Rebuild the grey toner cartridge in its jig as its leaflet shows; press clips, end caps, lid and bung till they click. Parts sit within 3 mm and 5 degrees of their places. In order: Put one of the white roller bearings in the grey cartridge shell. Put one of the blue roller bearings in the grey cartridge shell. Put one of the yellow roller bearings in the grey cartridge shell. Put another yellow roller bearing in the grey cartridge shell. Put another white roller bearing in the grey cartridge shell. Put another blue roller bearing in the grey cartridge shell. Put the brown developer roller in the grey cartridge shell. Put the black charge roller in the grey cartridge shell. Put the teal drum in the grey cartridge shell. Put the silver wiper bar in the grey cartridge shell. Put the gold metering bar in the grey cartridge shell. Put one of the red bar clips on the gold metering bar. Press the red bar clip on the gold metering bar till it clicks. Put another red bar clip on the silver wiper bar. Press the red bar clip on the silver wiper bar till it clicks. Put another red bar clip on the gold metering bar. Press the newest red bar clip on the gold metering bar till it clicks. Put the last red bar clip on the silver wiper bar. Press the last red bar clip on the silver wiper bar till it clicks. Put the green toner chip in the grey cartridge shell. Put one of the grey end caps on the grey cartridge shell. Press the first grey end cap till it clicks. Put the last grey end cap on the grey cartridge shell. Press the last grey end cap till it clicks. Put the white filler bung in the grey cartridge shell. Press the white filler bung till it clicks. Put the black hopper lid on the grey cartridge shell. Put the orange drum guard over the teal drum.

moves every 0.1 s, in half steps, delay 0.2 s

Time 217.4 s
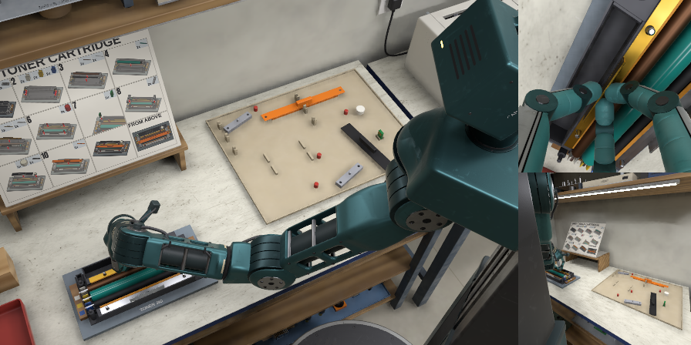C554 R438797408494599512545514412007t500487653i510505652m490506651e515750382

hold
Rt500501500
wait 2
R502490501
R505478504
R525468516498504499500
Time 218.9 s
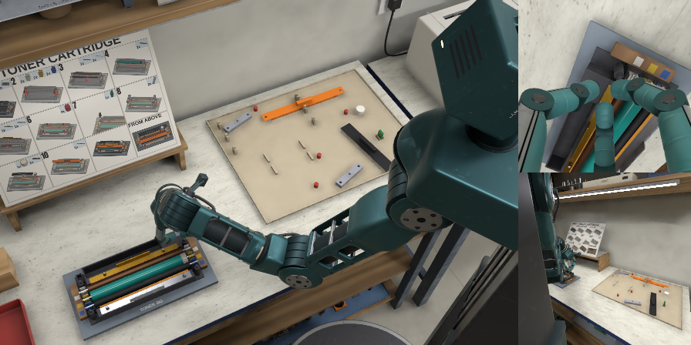C554 R465790424496599510534510407014t500485653i514508653m487508652e533761388

R602502564498514496500
R602504564497516498500
R603502562497516498500
R604502561497516498500
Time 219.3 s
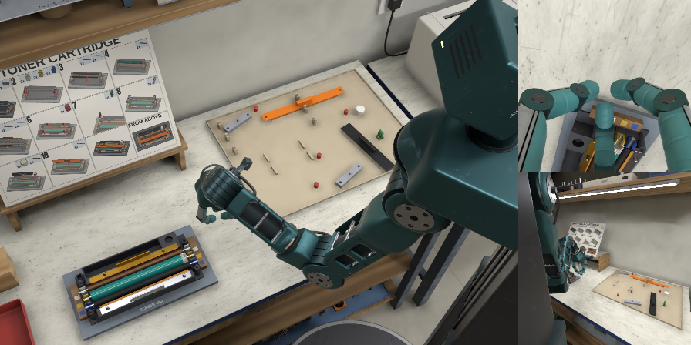C554 R488791437498600508524508403014t500485653i514508653m487508652e546766391

R603502562497516498500
R605502564498516499500
R605502564498516499500
R603504562497516498500
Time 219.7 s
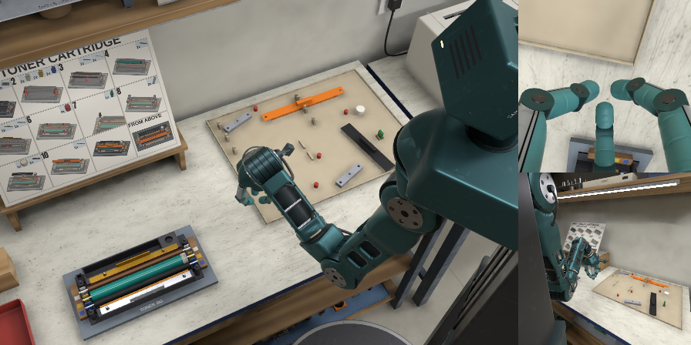C554 R511791450500600504512504401014t500485653i514508653m487508652e556768393

R600504563497514498500
R597514560498512499500
R589524555498512499500
R560534536498510499500
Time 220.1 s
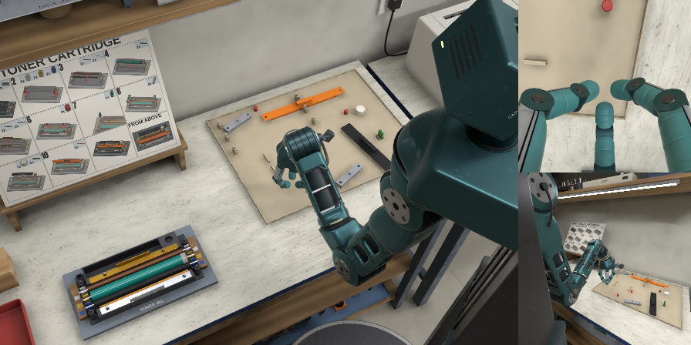C554 R533792463500600502501502400014t500485653i514508653m487508652e562768395

R530534520
R511522505
hold
hold
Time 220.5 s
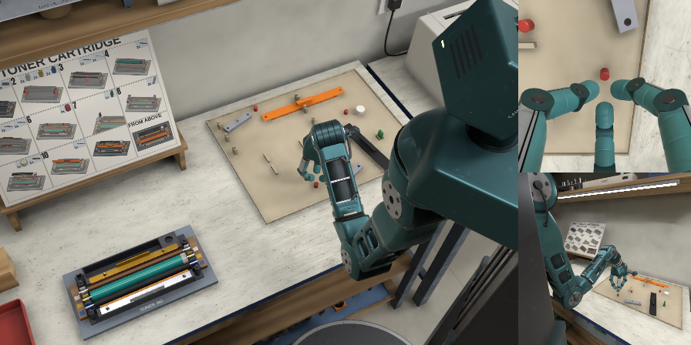C554 R547798471500600500495500400014t500485653i514508653m487508652e565768396

hold
R498512499t500495500i504502500m496502500
R498526499499502502500
R498532499
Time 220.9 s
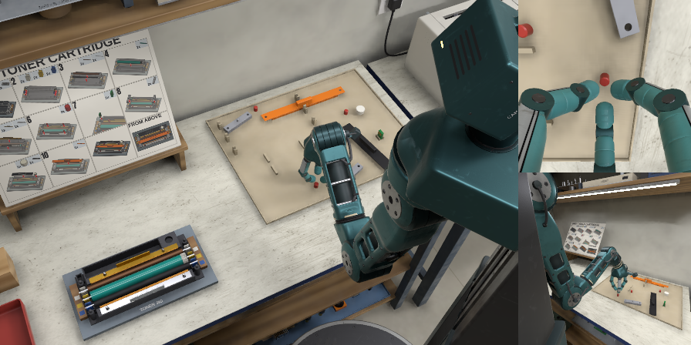C554 R548799471501600501495501400014t500485653i514508653m487508652e565769396

R498532499
R500526500
R500518500
R500508500
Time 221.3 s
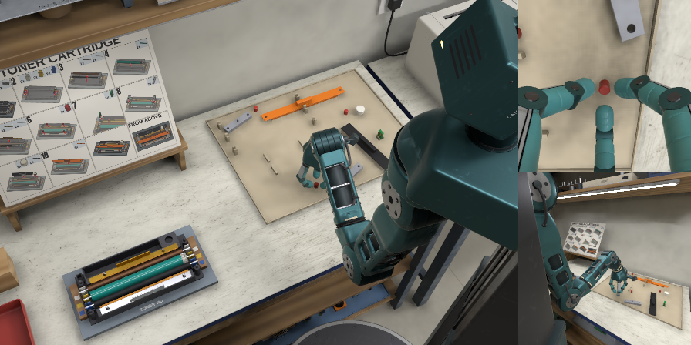C554 R547805471500600500494500400023t500480653i517510653m483510652e566769394

hold
hold
R500500500t500503500i497498500m502499500
Rt500505500i495497500m504498500
Rt500505500
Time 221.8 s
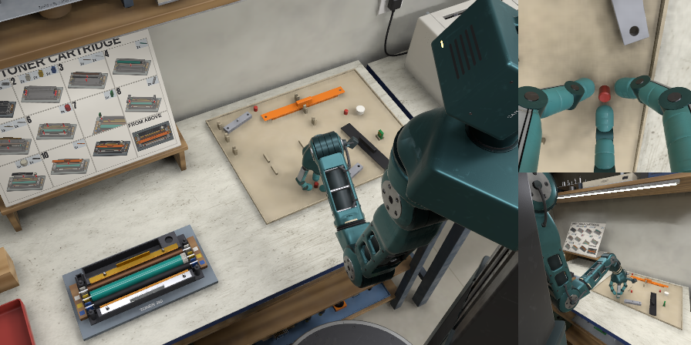C554 R547808471500600500494500400023t500480653i517510653m483510652e566769393

Rt500505500i496498500m504498500
Rt500503499i495497498m504498499
Rt500512494i484491491m515491492
Rt500503499i497498499m503498499
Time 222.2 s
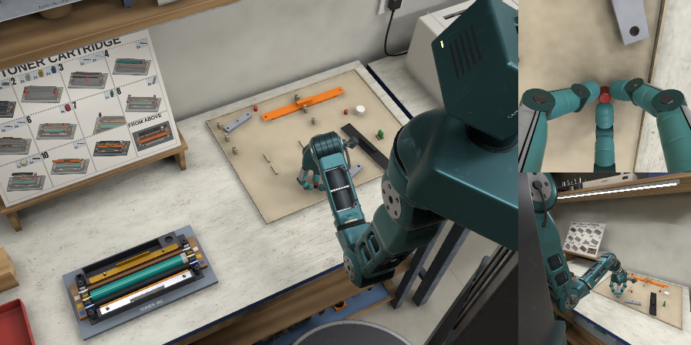C554 R547808471500600500494500400011t500486653i512507653m487507652e566769393

Rt500510495i489493493m512493493
Rt500516492i481489487m520489487
Rt500515492i481489487m519489487
Rt500512494i484491490m516491490
